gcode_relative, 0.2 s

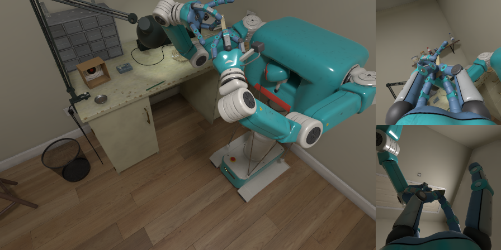R 470 -69 1296, -28 95 15, 45 0 89, 0, tips 0 -4 121, 75 0 122, 0 6 123, -84 0 118. L 490 -13 1278, -47 -81 34, -80 56 22, 4, tips 0 9 124, 6 0 123, 0 -8 124, -5 0 123. Camera 881 372 1540, -37 -52 -77, -82 57 1

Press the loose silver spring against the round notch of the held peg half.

T1 G91 G1 X7.4 Y-0.3 Z9.0 A-2.6 B-4.4 C2.0 S0.5
T2 G91 G1 X5.9 Y-0.5 Z6.7 A-3.1 B-3.8 C2.3 S0.0
T2 M100 (ring) -1.8 0.0 1.1
